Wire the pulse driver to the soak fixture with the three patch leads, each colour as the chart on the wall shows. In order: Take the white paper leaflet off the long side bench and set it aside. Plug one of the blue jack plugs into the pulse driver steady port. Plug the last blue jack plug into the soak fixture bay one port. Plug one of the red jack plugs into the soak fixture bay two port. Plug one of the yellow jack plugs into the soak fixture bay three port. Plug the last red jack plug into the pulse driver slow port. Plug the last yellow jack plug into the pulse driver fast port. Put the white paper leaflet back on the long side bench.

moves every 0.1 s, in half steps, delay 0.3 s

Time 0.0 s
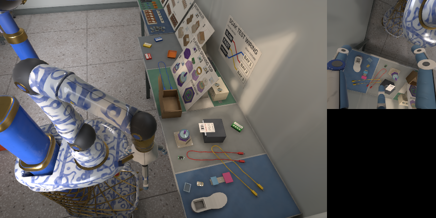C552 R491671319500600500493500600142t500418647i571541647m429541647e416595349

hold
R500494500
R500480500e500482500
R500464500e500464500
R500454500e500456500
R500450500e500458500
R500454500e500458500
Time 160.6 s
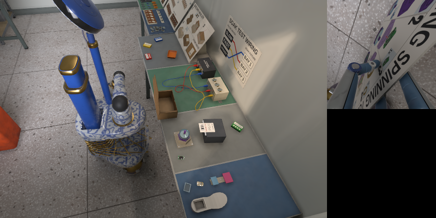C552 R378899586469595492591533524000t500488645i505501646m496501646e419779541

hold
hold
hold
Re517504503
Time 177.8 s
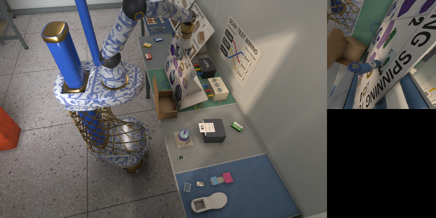C552 R535687489500600500597500526000t500488645i505501646m496501646e475592445

R500510500
R500508500
R500508500
R500498500
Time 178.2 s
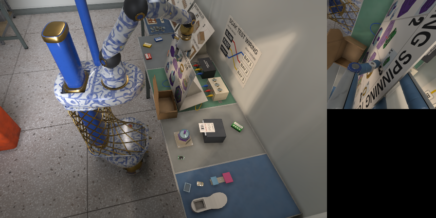C552 R535690489500600500597500526000t500488645i505501646m496501646e476592445

hold
hold
hold
hold
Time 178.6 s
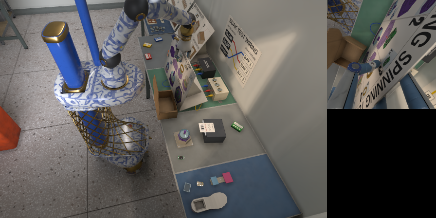C552 R535691489500600500597500526000t500488644i505501646m496501646e476593445

hold
R502498501
R516502505499500506500
R530506508497500512500
R539510509496500514500
R539510509496500514500
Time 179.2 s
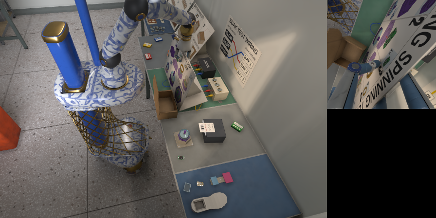C552 R535691489500600500597500526000t500488644i505501646m496501646e476593445

R536510510496500514500
R536512510496502514500
R533514508496502511500
R530514508497500510500
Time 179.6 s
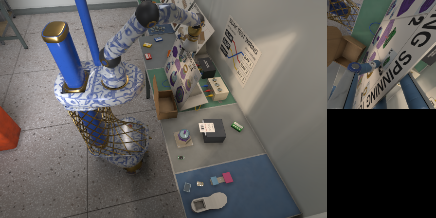C552 R542693491489599498596511526000t500488644i505501646m496501646e488601446

R528514507497500510500
R526514506497500510500
R517512503
hold
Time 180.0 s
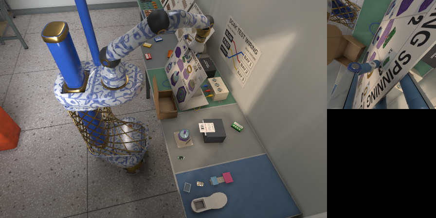C552 R548695492480598495595520524000t500488644i505501646m496501646e499610450

R503504499
R503504499500500500500
hold
hold
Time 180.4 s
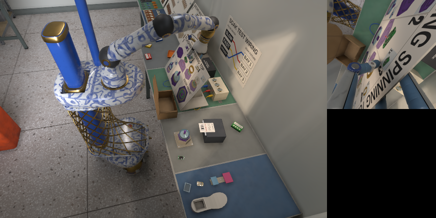C552 R552697493475597493593526524000t500488644i505501646m496500646e503615453

R514502504502502497500
R526502506
R530500508501500494500
R530498508502500489500
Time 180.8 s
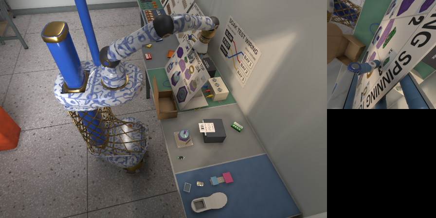C552 R552697493474596493593527524000t500488644i505501646m496500646e503615453

R531498507503500488500m534484468
R531498507504500486500t500527483i467485469
R525498505i467486470m534486469
Ri468487471m533488470
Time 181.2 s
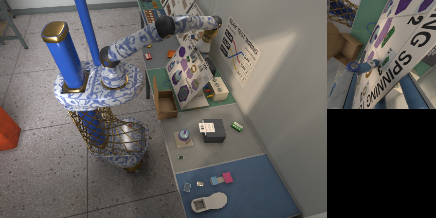C552 R557696495476597494594525524001t500485645i505499645m495498646e505618455

hold
hold
hold
hold
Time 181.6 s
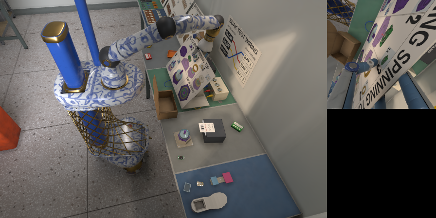C552 R560695495477597494594524524003t500482646i505497645m496496645e507620457

hold
hold
hold
Rt500531481i468488472m532488471
hold
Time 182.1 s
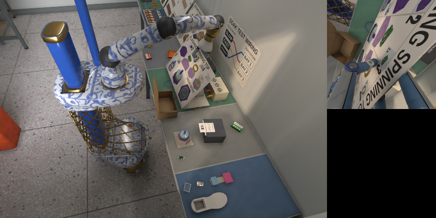C552 R560696495477597494594524524003t500482646i505497645m496497645e507620457

hold
hold
hold
hold
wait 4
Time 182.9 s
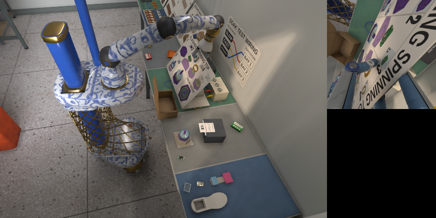C552 R560696495477597494594524524003t500483646i505497645m496497645e507620457

Ri469487473m532487472
hold
hold
hold
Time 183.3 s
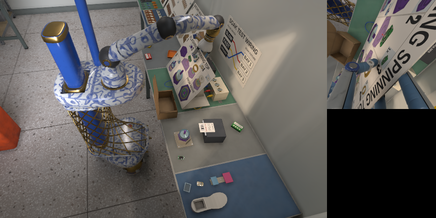C552 R560696495477597494594524524003t500483646i505497645m496497645e507620457

hold
hold
hold
hold
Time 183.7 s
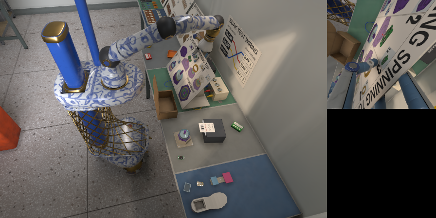C552 R560696495477597494594524524003t500483646i505497645m496496645e507620457

hold
hold
hold
Rt500532480i470487473m531487473
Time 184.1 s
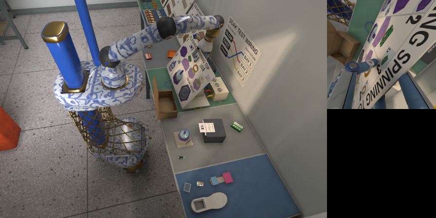C552 R560696495477597494594524524003t500483646i505497645m496496645e507620457

hold
hold
hold
hold
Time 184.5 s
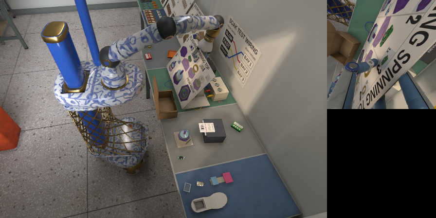C552 R560696495477597494594523524003t500483646i505497645m496497645e507620457

hold
hold
hold
hold
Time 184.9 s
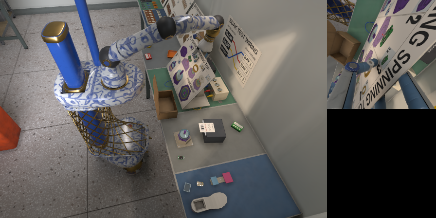C552 R560696495477597494594523524003t500483646i505497645m496497645e507620457

hold
hold
Rt500532479i470486474
hold
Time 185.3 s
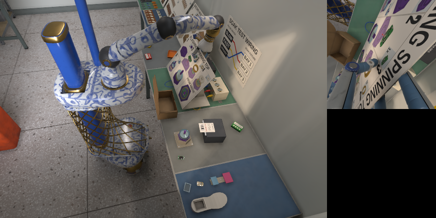C552 R560696495477597494594523524003t500483646i505497645m496497645e507620457

hold
hold
R516496505504500486500
R523494504506500482500e494490487
R526492506504502481500
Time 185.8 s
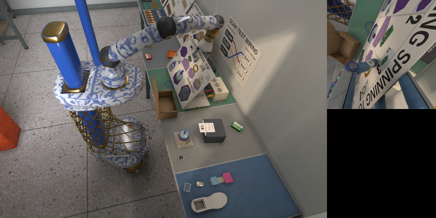C552 R560696495477597494594523524003t500483646i505497645m496497645e507620457

R526492506504502481500i471487475m530487474
R512496503504500486500
R498498496502500492500
R491502495501500494500t500534478m530488475
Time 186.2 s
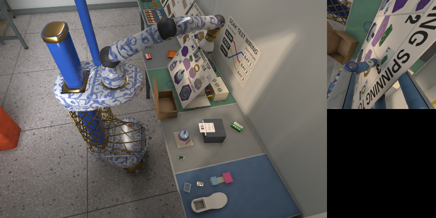C552 R563696496480598495595521524005t500481646i505496645m496496645e507621457

R489504496501500494500
hold
Ri471486475m530487474
R503500499501500494500
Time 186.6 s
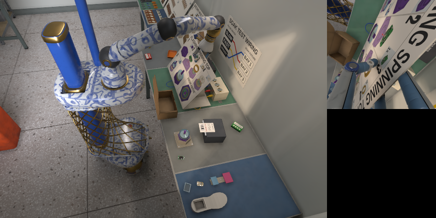C552 R561696496478597495594523524003t500483646i505497645m496496645e507621457

hold
hold
hold
R504498500
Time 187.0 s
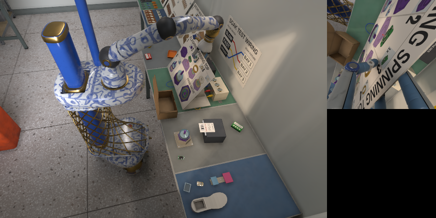C552 R560697495478597495594522524003t500483645i505497645m496497645e506620456

Rt500532478
R500498500500500500500
hold
Rt500532478m529486474
hold
R500498500500500500500
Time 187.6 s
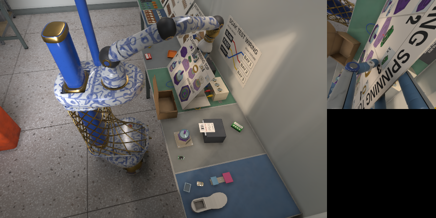C552 R560697495477597494594524524002t500484645i505497645m496497645e507620456

hold
Ri472485474
Rm528485474
Rt500530480i474485476m526486476
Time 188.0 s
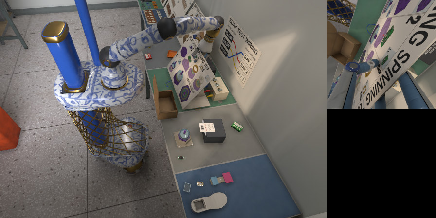C552 R560697495476597494594525524001t500484645i505498645m496498645e507621457

R502500501t500516492i488492490m512492490
Rt500499500i503500500m497500500
Ri505500500m495500500
Rt500499499i505500500m495500500
Rt500500499i504501500m496501500
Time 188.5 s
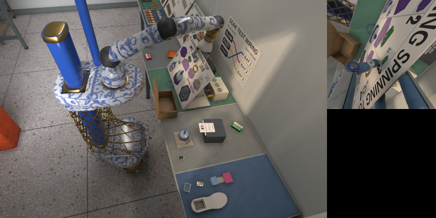C552 R560696496476597494594525524002t500484645i505498645m495498645e507621457

Rt500499499i503502500m497502500
Rt500491500i511509501m489509501
Rt500483500i515513501m484514501
Rt500477500i517514501m482515501
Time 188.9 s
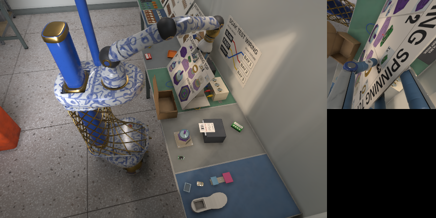C552 R560696496477597494594524524011t500480646i511499645m490499646e507620457

Rt500488500i511510500
Rt500498501i506506500m494505500
Rt500505501m498502500
Rt500506500m500501500
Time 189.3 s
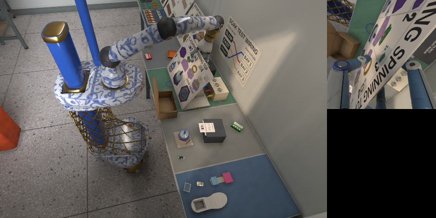C552 R560696496477597494594524524049t500460646i526512647m474513647e507620456

Rt500505500i500501500
Rt500504500i499500500m501501500
Ri499500500
hold
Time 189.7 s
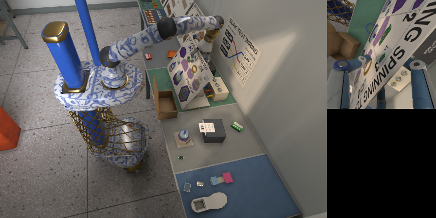C552 R560696496477597494594524524053t500464646i530516646m471516647e507620456

hold
R509486501502500492500
R521464503504500486500
R529448506504500486500
R533438508503500488500
